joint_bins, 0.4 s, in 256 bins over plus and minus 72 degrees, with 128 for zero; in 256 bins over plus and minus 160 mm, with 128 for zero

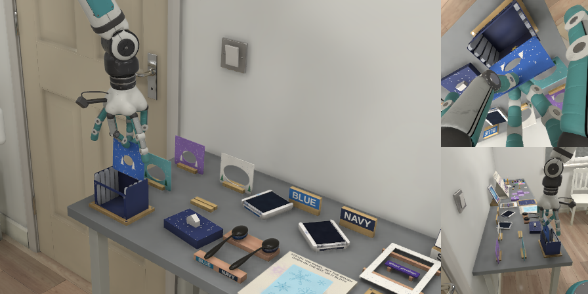R joints 6 24 128 4 24 -22, 479 -38 175, 7 2 -100, 98 21 7, 1, tips 0 -4 145, 89 -29 145, 6 9 148, -6 9 148, -90 -30 145. Torso joints 811. Camera -200 -1191 772, 59 70 -41, 78 -63 4

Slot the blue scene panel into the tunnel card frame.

128 134 128 129 122 127 0 128 128 128 128 128 128 128 128 128 128 128 128 128 128 128 128
